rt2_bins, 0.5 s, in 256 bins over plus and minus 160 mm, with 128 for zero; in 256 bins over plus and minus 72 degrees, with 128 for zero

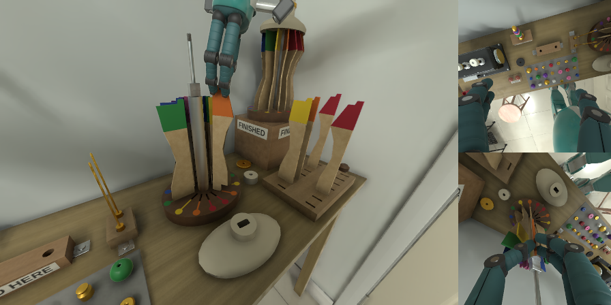R 483 -114 1034, 4 20 -98, -84 53 7, 0, tips 0 -7 145, 12 8 146, -12 8 146. L 340 322 1126, 1 0 -100, 0 -100 0, 126, tips 0 75 145, 12 -74 147, -12 -74 147. Base. Head -19 27. Camera 194 -30 1053, 84 -29 -45, -32 -95 0

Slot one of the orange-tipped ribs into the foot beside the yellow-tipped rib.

0 128 128 122 128 128 128 255 128 128 128 128 128 128 128 128 128 128 128 128 128 128 128 0 128 128 128 128 128 128 128 128 128 128 128 128 128 128
